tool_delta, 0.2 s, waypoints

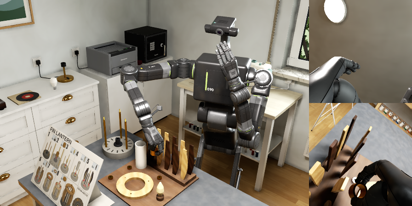R 1 895 1298, -9 98 18, 65 20 -73, 30, tips 15 22 124, 24 66 125, 6 69 125, -10 42 56, -22 42 51. L 327 432 1432, -34 -53 78, 22 76 61, 96, tips 15 12 123, 21 -106 124, 4 -106 125, -13 -107 122, -28 -104 102. Base. Camera 1885, 0 44 90, 100 0 0

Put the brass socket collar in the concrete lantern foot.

R501471458500501506485t501516497i499492498m500493497r500500500l501499500 L500500500 B500500500
